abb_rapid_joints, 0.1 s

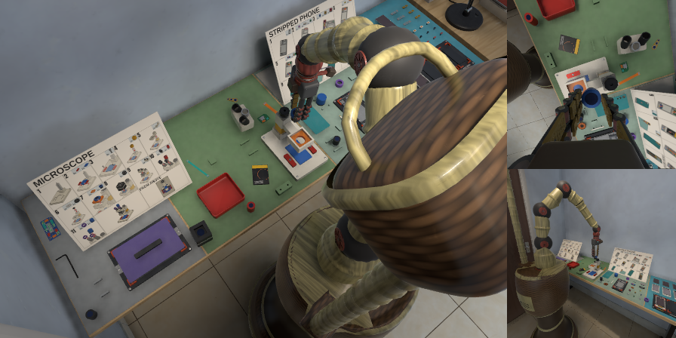R joints 35 5 30 103 1 41 -98, 438 -277 1028, 1 0 -100, 89 -45 1, 40. Torso joints 277. Base. Camera 42 404 2092, 29 -35 -89, -73 -68 3
MoveAbsJ [34.6,4.8,30.4,103.3,0.7,40.5,-98.4], vmax, fine, tool0;
g_MoveTo 39.6;
Set_torso [276.9];
Set_base [0.0,0.0,0.0];

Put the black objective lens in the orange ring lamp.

MoveAbsJ [36.1,3.1,33.2,107.5,0.4,35.7,-100.1], vmax, fine, tool0;
g_MoveTo 30.8;
Set_base [0.1,0.2,0.0];
